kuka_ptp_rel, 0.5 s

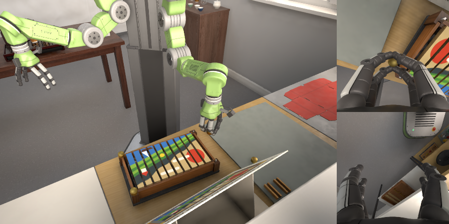R joints 35 -41 90 68 107 162 -18, 349 -386 235, 0 0 -100, 0 100 0, 126, tips 18 -74 147, 18 74 147, -18 74 147, -18 -74 147. L joints 39 -32 46 92 130 134 -113, 309 383 90, 0 1 -100, 91 -42 0, 0, tips 19 4 147, 18 -6 146, -18 -5 147, -18 6 146. Torso joints 740. Base. Camera 1009 426 721, -75 -24 -61, -28 96 -3

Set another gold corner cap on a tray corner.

L: PTP_REL {A1 -10.52, A2 -6.00, A3 -2.11, A4 7.83, A5 0.27, A6 -0.46, A7 10.83}
